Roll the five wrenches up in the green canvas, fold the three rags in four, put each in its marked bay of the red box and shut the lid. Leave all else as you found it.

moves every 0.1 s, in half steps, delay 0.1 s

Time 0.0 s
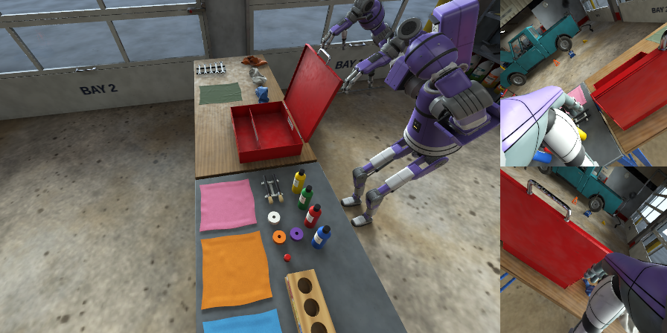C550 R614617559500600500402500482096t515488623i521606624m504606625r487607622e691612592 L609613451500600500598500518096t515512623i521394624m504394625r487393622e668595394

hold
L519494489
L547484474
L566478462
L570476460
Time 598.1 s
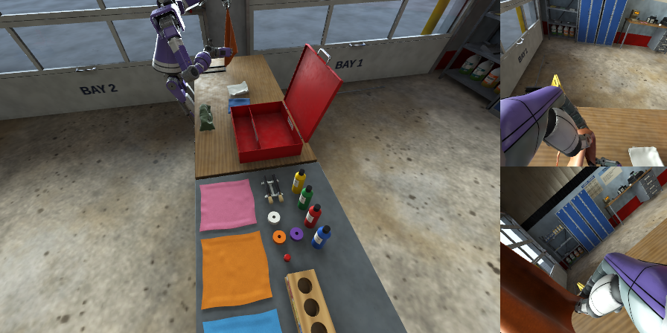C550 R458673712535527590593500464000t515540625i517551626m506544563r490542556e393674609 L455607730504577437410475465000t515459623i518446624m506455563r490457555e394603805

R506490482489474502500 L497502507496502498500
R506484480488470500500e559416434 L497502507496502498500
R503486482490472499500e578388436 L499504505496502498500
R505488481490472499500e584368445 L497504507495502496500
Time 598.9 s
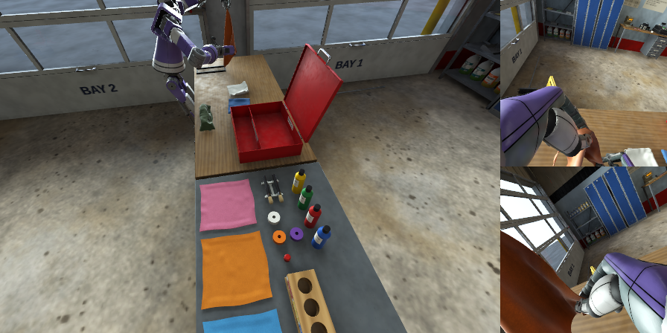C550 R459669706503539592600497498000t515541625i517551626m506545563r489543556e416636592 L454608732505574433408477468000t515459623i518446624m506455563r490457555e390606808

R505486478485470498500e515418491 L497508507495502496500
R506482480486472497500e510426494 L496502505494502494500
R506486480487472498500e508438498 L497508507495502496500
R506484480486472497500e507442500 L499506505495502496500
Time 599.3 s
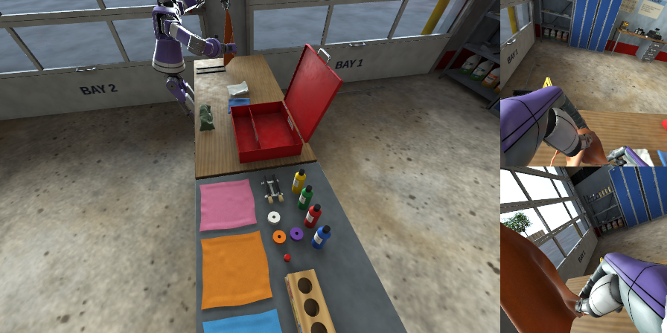C550 R459666701484549586598496520000t515541625i517551626m506545563r489543556e419618589 L454609733506571430407479470000t515459623i518446624m506455563r490457555e386609810

R505484481486474497500 L498508504495502499500
R505482481487476494500 L496506505495502496500
R503482482489478493500 L496506505495502496500
R503484482487480494500e498476501 L498508504495502496500
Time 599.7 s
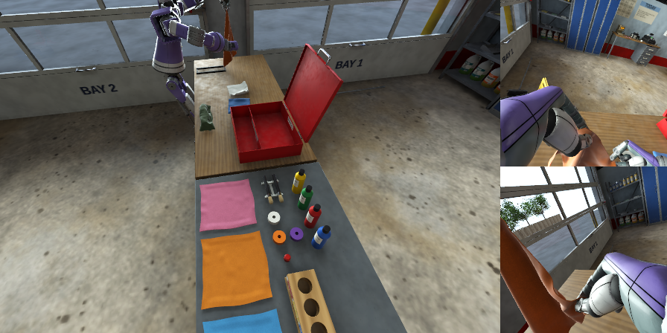C550 R460663696470557576592496539000t514541625i517551626m506545563r489543556e420607589 L453610734508568427406481472000t515459623i518446624m506455563r490457555e383611812

R504484484488480496500e498484501 L498508504495502496500
R506484482487480494500e498486501 L498508504495502496500
R502480480486480492500e497484499 L498510504493504497500
R501476478485482490500e493482497 L496512505492504495500
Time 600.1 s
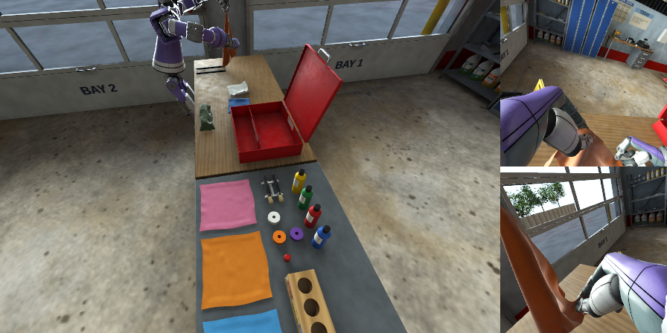C550 R461660691462566565585496553000t514542625i517551626m506545563r489543556e420603589 L453612735508565425405483474000t515459623i518446624m506455563r490457555e379612813

R502472476482482490500e492484495 L496512505492502495500
R502470476482484490500e492488495 L496510505493502492500
R501476474482490490500e489488493 L497516502492504495500
R502470476484496489500e486486492 L497512502492504495500
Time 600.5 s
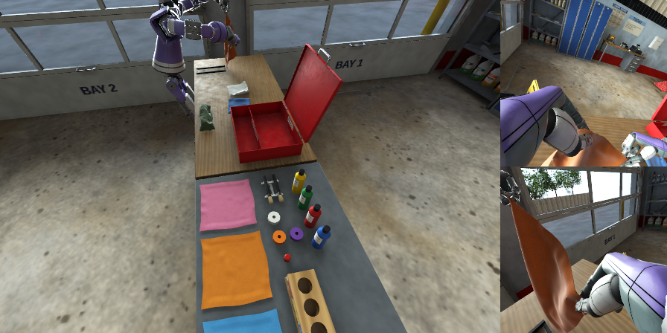C550 R461655685460576551577497564000t514542625i517551626m506545563r489543556e418600588 L452615735509561421404485478000t515459623i518446624m506455563r490457555e374615815

R500472477484498489500e486486492 L497514502492502495500
R498474478484500489500 L497518502494502494500
R499470479483504491500 L497514502494502494500
R499472479481510492500e483482491 L497516499496502498500
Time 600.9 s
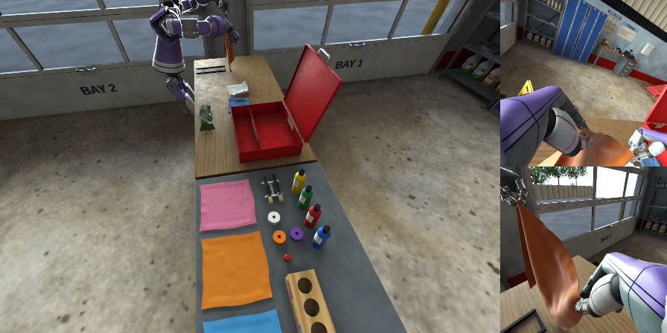C550 R461649680467585541576498565000t514542625i517551626m506545563r489543556e414596586 L451618736510556418403489481000t515459623i518446624m506455563r490457555e369617816

R499472479480512491500e482488490 L497516499497502499500
R499470479483514491500 L497516499
R498470480481518492500 L496516498499500498500
R498472480479522496500 L498518497
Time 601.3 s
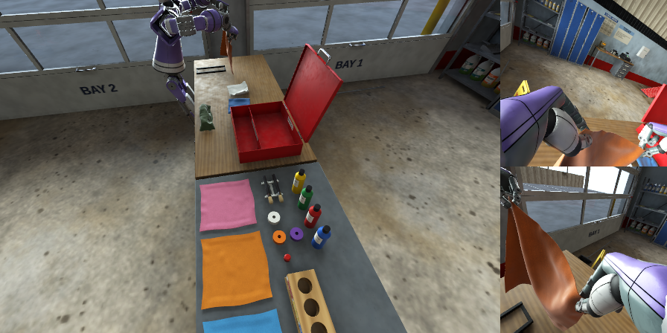C550 R462642675476592532581501558000t514542625i517551626m506545563r489543556e410593584 L450621735509554416402490482000t515459623i518446624m506455563r490457555e367618817

R499470482479524496500e494482501 L498516497
R499470482481524495500e497484502 L498518497
R501474486485522498500 L498516497
R500478488486520499500 L500514496
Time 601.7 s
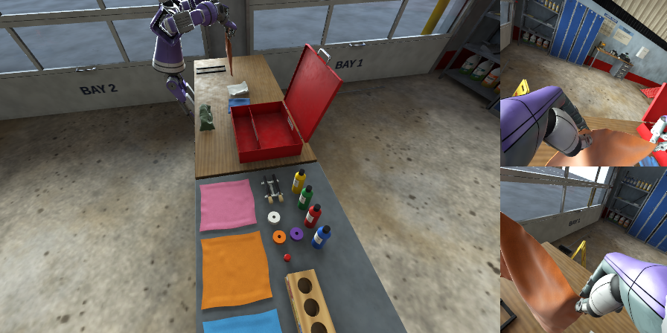C550 R461636670485596521590505542000t514542625i517551626m506545563r489543556e408588584 L450625735510554416402490482000t515459623i518446624m506455563r490457555e365619817

R499478491486520499500 L500510496
R499480491485520502500e508478514 L498512497
R499478491485520502500e513486513 L498512497
R499480491487520501500 L500512496
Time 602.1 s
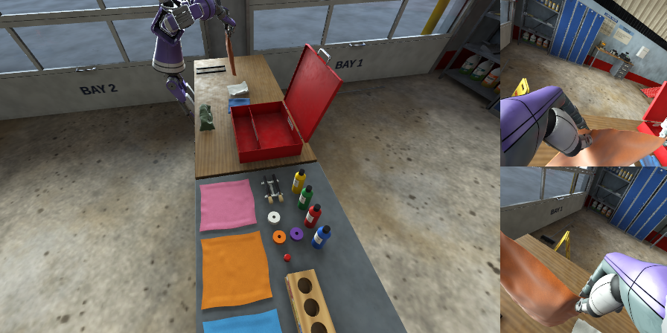C550 R462631667487598513596509527000t514542625i517551626m506545563r489543556e409583586 L450627734510554416402490482000t515459623i518446624m506455563r490457555e365620817

hold
R501498497
R500500500 L500500500
hold
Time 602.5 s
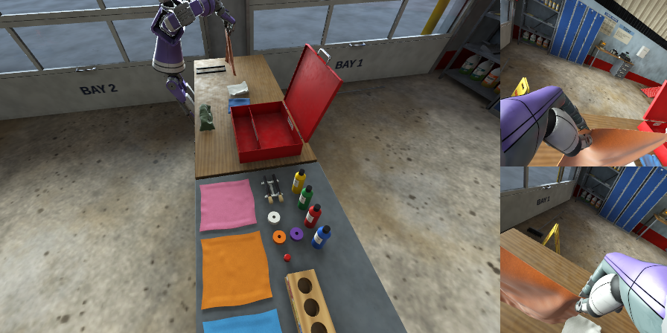C550 R462629666488599508598510517000t514541625i517551626m506545563r489543556e411582588 L450629733510554416402490482000t515459623i518446624m506455563r490457555e365621817

hold
R500500500
hold
L498500501
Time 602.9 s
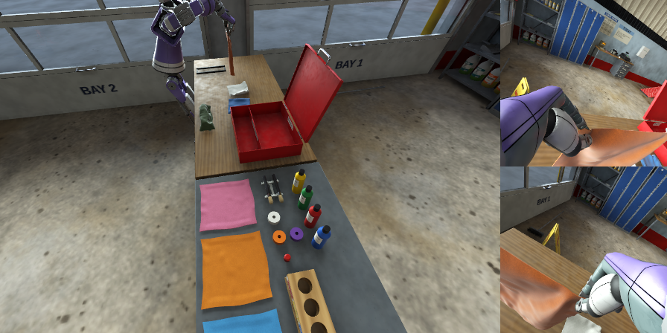C550 R462629666488599508598510518000t514541625i517551626m506545563r489543556e411581588 L450629733510554416402490482000t515459623i518446624m506455563r490457555e365621817

hold
hold
hold
R501506502e511518498 L503506501
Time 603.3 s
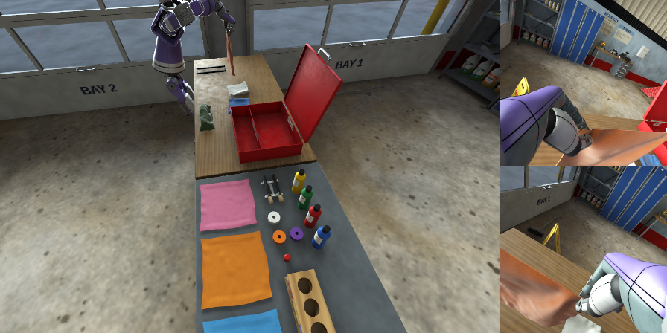C550 R462629666488599508598510518000t514541625i517551626m506545563r489543556e411582588 L449629733510554416402490482000t515459623i518446624m506455563r490457555e365620817

R504526502499500503500e533568497 L504524500499500503500e509534499
R504546500e549612496 L504544500e516566500
R503552498499502503500e550632498 L502552499499500503500e517582501
R499536498e543618502 L497536499e514576501
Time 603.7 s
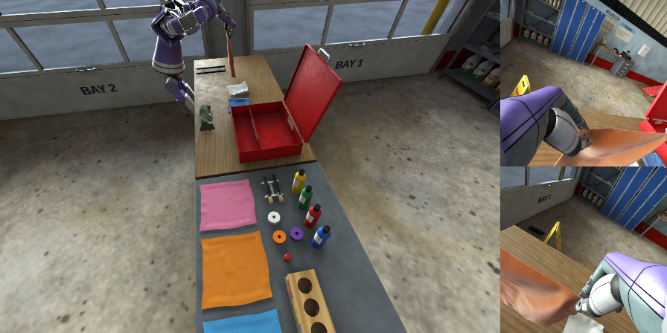C550 R462635666486599508598512518000t514542625i517551626m506545563r489543556e417595588 L450635733509554416402488482000t515459623i518446624m506455563r490457555e367628817

R495524499501500497500e537602508 L496522500501500497500e513566499
R495506499e531576512 L496506500500502496500e511548496
R497494499499500498500e519542512 L497496499501502497500e507524496
hold
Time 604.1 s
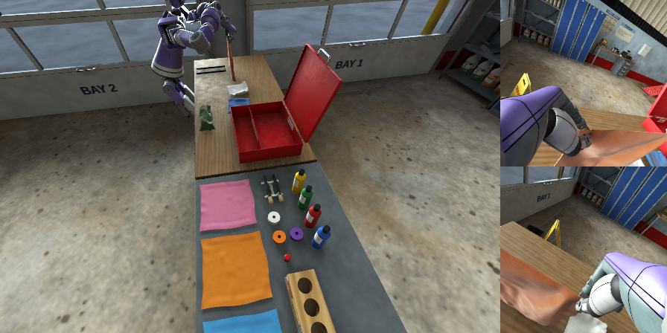C550 R462641666487599508598511517000t514542625i517551626m506545563r489543556e425618589 L450641733509554416402489482000t515459623i518446624m506455563r490457555e369642817

R501500502500500500500
hold
hold
R503508501499500505500 L503506501499500505500
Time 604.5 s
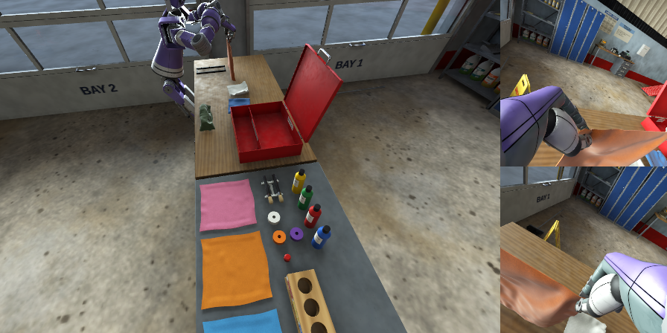C550 R462640666488599508598510517000t514541625i517551626m506545563r489543556e426619590 L449640733509554416402490483000t515459623i518446624m506455563r490457555e370643817

R507514500499498510500 L505512501497500511500
R509516499498498513500 L508516502497500514500
R509514499498500513500 L510516501497500511500
R514518501 L514520503500500507500
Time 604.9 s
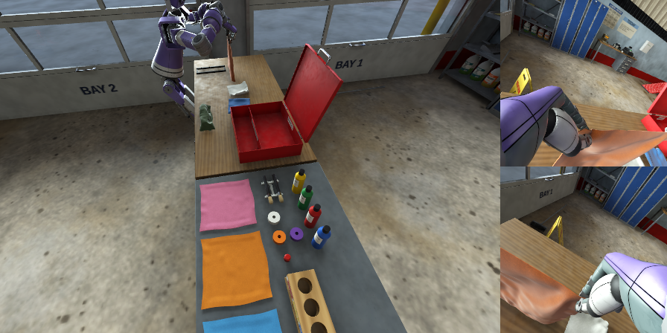C550 R462642666483598507597515518000t514542625i517551626m506545563r489543556e427620591 L450642734506553416403485483000t515459623i518446624m506455563r490457555e371644816

R521520504 L518522503
R524522504 L523522503
R523522503 L524520504
R521522504 L522522505
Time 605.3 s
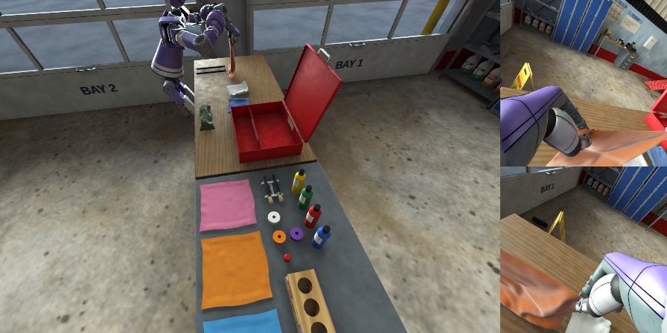C550 R466646666479598507596520518000t514542625i517551626m506545563r489543556e429622592 L454647734504553415404480483000t515459623i518446624m506455563r490457555e374647815

R522522505 L522522505500498500500
R526524505 L525524503
R528526504 L528526504
R528526504 L528528504
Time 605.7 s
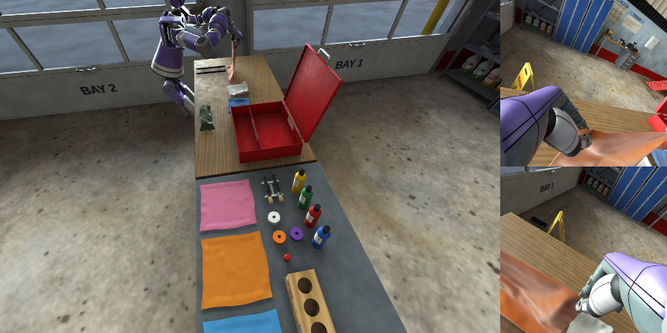C550 R472651667479598507596520518000t514542625i517551626m506545563r489543556e430624594 L459651735504553415404480483000t515459623i518446624m506455563r490457555e376650813

R528528504 L528528504
R528528504 L529528506
R529526506 L529526506
R529528506 L529526506
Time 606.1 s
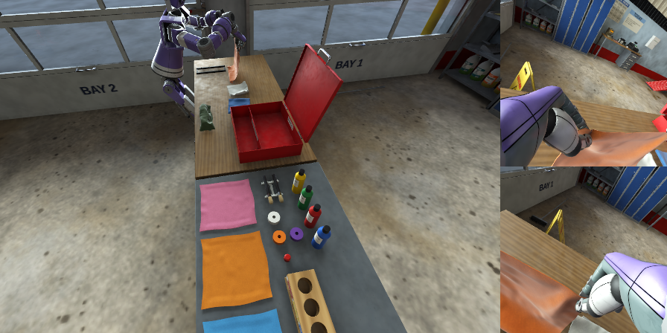C550 R478657668479597507596520518000t514542625i517551626m506545563r489543556e432627596 L466658736504553415404480483000t515459623i518446624m506455563r490457555e379653810

R528528504 L528528504
R528526504 L528528504
R528526504 L528526504
R529528506 L532526506501500497500
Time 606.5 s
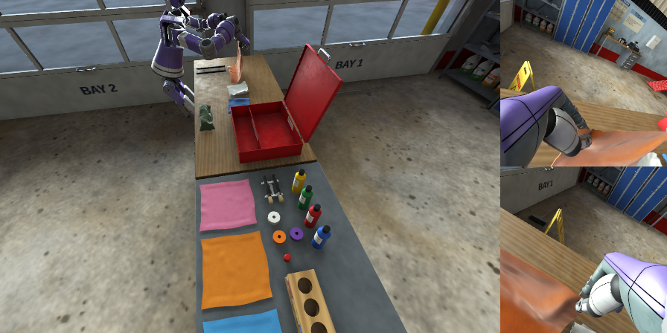C550 R484662669479597507596520518000t514542625i517551626m506545563r489543556e434630598 L471663737504553415404480483000t515459623i518446624m506455563r490457555e382657808

R532526506499500498500 L532526506
R534526505501500497500 L532528506501498497500
R534526505501500497500e507506512 L534526505501498497500
R533526504500500496500e507504512 L534526505501500497500
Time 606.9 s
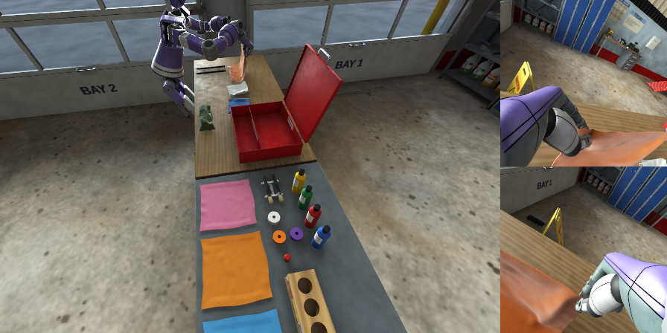C550 R491669671479598507596519518000t514542625i517551626m506545563r489543556e436633602 L479669739505553415403481482000t515459623i518446624m506455563r490457555e386660804

R532524506 L532524506501500497500
R532528506501500497500 L531526505501500497500
R534526505 L534526505
R531526505501502497500 L534526505501498497500
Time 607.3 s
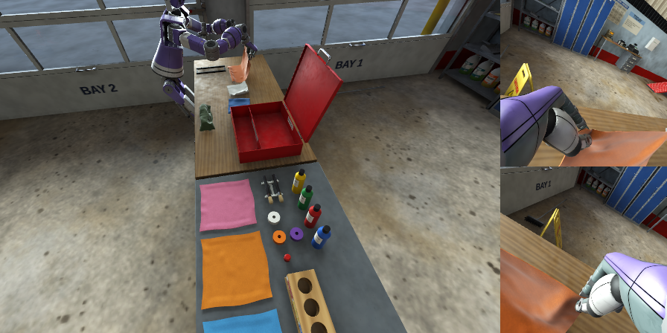C550 R499675672481598507597517518000t514542625i517551626m506545563r489543556e438634605 L486675740506553415403483483000t515459623i518446624m506455563r490457555e390662800

R531526505501502495500 L532526506
R534524505 L532524506501500497500
R534520505501500497500 L534520505501500495500
R532518506500500496500 L534518505
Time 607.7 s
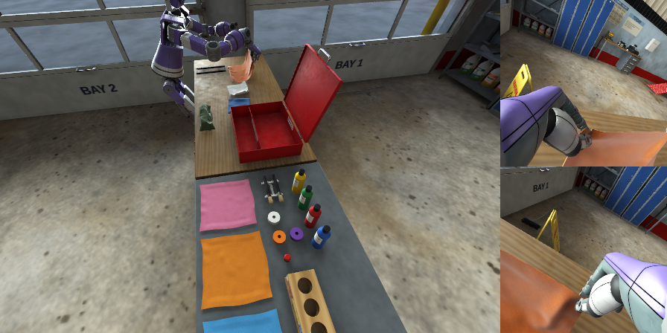C550 R506680673484598507597515518000t514542625i517551626m506545563r489543556e440637609 L494681741507553416403485483000t515459623i518446624m506455563r490457555e394664796

R531518505 L532518506501498497500
R531518505501500497500 L531518505501498497500
R534520505502500496500 L533520504501500497500
R534520505501500495500 L534520505501500497500
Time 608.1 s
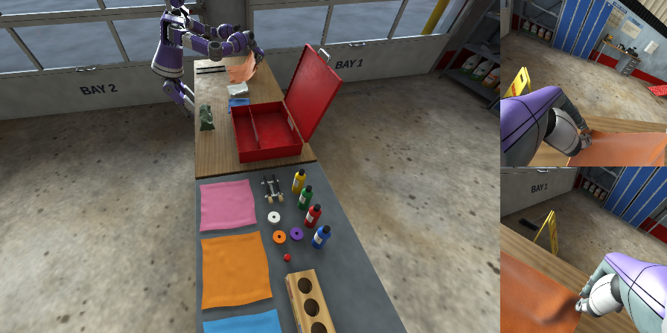C550 R513685675486599508598513518000t514542625i517551626m506545563r489543556e442639614 L501685743509553416402488482000t515459623i518446624m506455563r490457555e399665791

R532518506 L534518505502500496500
R528516504500500496500 L529516506502498496500
R524512504500500496500 L525512506500498496500
R521512504500500496500 L522512505500500496500
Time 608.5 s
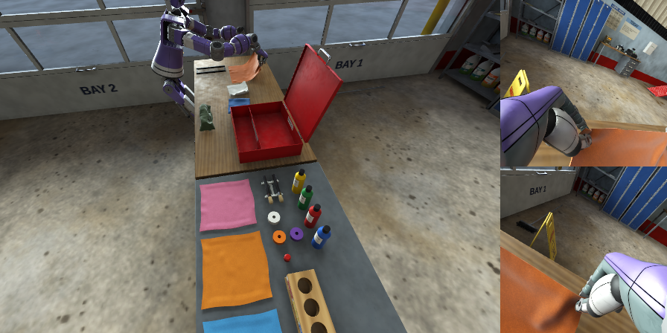C550 R520689676488599508598510518000t514541625i517551626m506545563r489543556e444640619 L508689744510554416402490482000t515459623i518446624m506455563r490457555e405665786

R521512504 L521512504
R523512503502500496500 L523512503501498497500
R521512504501502495500 L524512504502498496500
R521512504 L521512504502500496500
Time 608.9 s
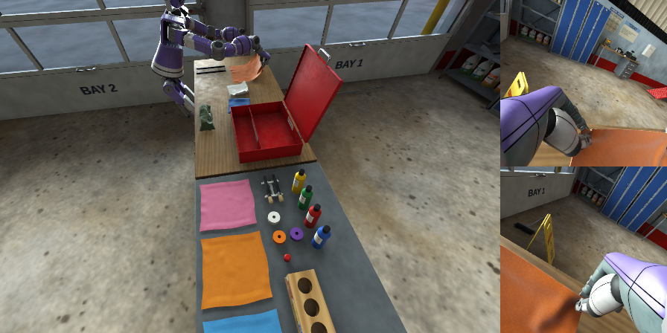C550 R525691677491599509598508518000t514541625i517551626m506545563r489543556e445641624 L513691745511553416402493482000t515459623i518446624m506455563r490457555e409664781

R519510505501500497500 L518510503
R513506502 L513508502
hold
R500500500
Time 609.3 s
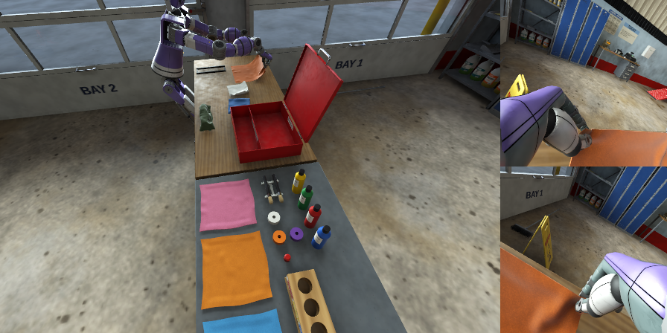C550 R529693678493599509598506518000t514541625i517551626m506545563r489543556e446642627 L517694746512554417402494482000t515459623i518446624m506455563r490457555e413663777

hold
R497498499 L498498501
R485490498e495492477 L486490499
R472482496e492490463 L470482497
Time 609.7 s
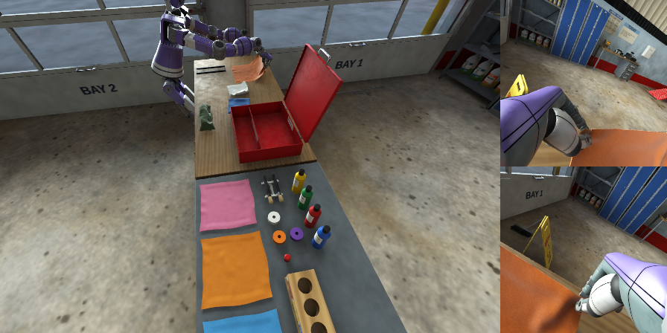C550 R529693678493599509598505518000t514541625i517551626m506545563r489543556e446642627 L517694746512554417402495482000t515459623i518446624m506455563r490457555e413663777

R465476493 L462478495499500498500
R464474494 L464476494e465506540
R465476493500500500500 L465476496
R465480493 L465480496
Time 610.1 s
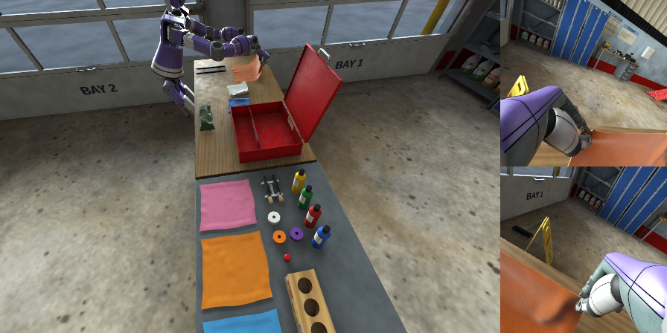C550 R522689676493599509598505518000t514541625i517551626m506545563r489543556e444640618 L510689745513554417402495482000t515459623i518446624m506455563r490457555e405666785

R461488493 L459488494
R458496493500500500500 L456494494
R455500492 L455498492
R456500494 L455500492
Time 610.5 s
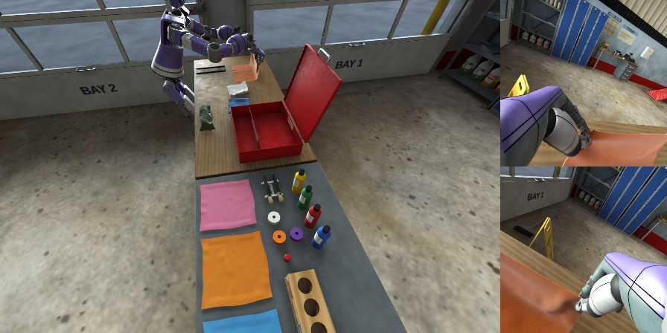C550 R513686675494599509598504518000t514541625i517551626m506545563r489543556e440640611 L501686743513554417402495482000t515459623i518446624m506455563r490457555e397667792

R455500492 L455500492
R458500493 L458500493
R461506493 L461506493
R464512494e485496479 L465512496
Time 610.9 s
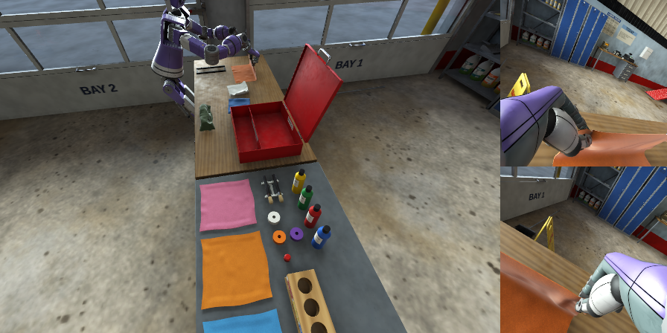C550 R504686673494599509598504518000t514541625i517551626m506545563r489543556e436641604 L491686741513554417402495482000t515459623i518446624m506455563r490457555e389668797

R468514494 L468514494
R466512495 L466514495
R466514495 L466514495
R466514495 L467514496
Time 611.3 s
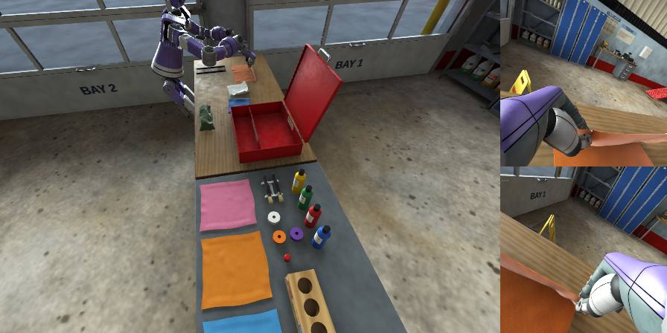C550 R496688671494599509598504518000t514541625i517551626m506545563r489543556e432641600 L484689740513554417402495482000t515459623i518446624m506455563r490457555e382669799

R468520494 L466520495
R466528495 L466526495
R466530495 L468530494
R470526497 L471526494
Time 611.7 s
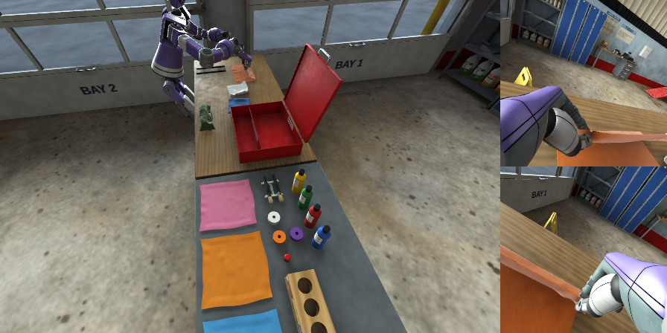C550 R489693670494599509598504518000t514541625i517551626m506545563r489543556e428642596 L476693739513554417402495482000t515459623i518446624m506455563r490457555e376670801

R482518497 L480518498
R495506499
hold
hold
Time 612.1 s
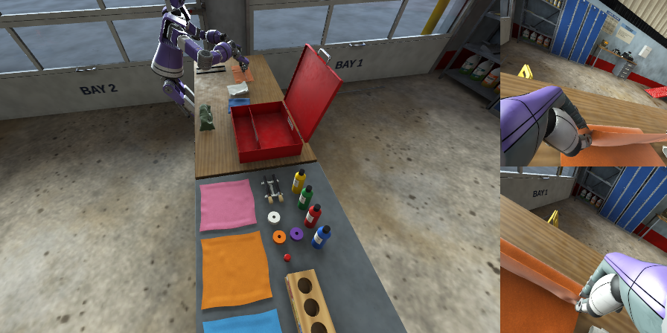C550 R484697669494599509598504518000t514541625i517551626m506545563r489543556e426644594 L472697738513554417402495482000t515459623i518446624m506455563r490457555e372671802

R491508496500500493500 L490506495504502495500
R480514494502500487500 L479512492510502489500
R473518493504500484500 L474514492512500488500
R475518494503500482500 L477514493512500488500
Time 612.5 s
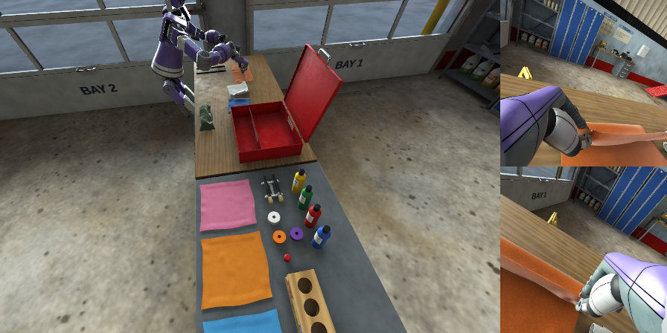C550 R483698669499600509598500518000t514541625i517551626m506545563r489543556e424644592 L470699737514556418402500483000t515459623i518446624m506455563r490457555e370671802

R475518494501500483500 L477516493510500489500
R475518494502500485500 L477516493511500491500
R478518495503500486500 L479516492511500491500
R481518495503500486500 L481516492511500491500e480510494
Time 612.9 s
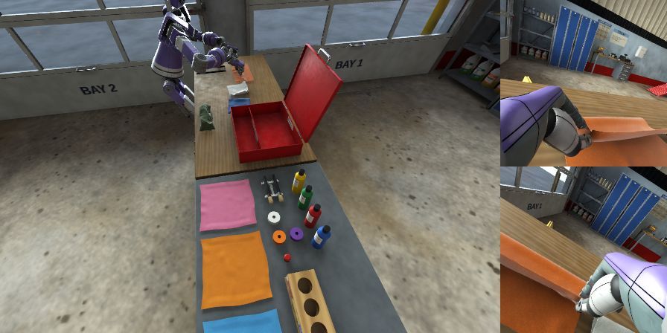C550 R478702667511599511598487518000t514541625i517551626m506545563r489543556e418647588 L465702736519562424402509483000t515459623i518446624m506455563r490457555e365673802

R482518494503500486500 L482518494509498492500e480510494
R481518495502500487500 L482518494510498494500
R480520494502500487500 L481518492510498494500
R482518494502500487500 L484516493508498493500
